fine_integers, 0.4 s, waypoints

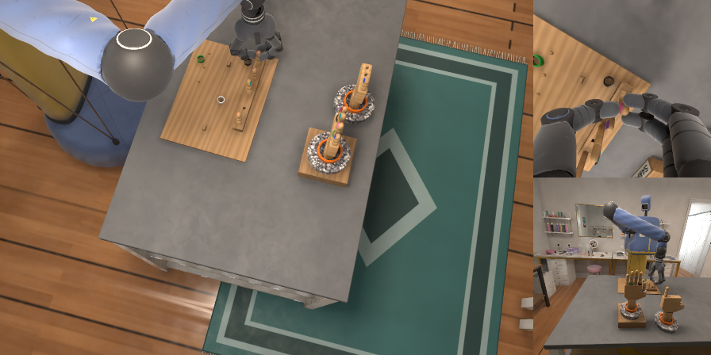R 723 -71 897, 7 -3 -100, 92 38 5, 3, tips 0 -15 158, 15 11 160, -15 10 160. Base. Camera 884 -809 2147, -5 29 -96, 98 20 1
72340,-7134,89715,17132,25443,120,256,0,-1470,15809,1517,1057,15979,-1517,1014,15979,0,0,0

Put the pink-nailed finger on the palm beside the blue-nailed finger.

73316,-6925,93672,17128,25446,120,0,0,-1299,15698,1517,757,15880,-1517,820,15883,-1,-3,-2
